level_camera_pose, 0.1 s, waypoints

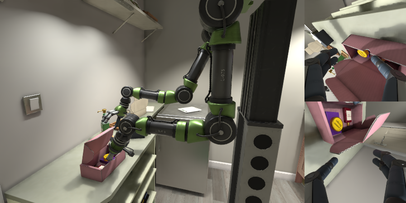R -259 363 950, -53 55 -65, -17 -81 -56, 85, tips 0 -52 145, 12 50 147, -12 50 147. L -176 436 782, -18 66 72, -59 51 -62, 81, tips 0 48 145, 12 -50 147, -12 -50 146. Base. Camera 540, 0 23 97, 100 0 0
R435591487447555435483419444085t500500500i500500500m500500500 L456609446482566572441551438081t500500500i500500500m500500500 B500500500

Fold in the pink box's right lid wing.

R434591485447555436482418445085i500499500 L457612446483566573442553438084t500503500 B500500499
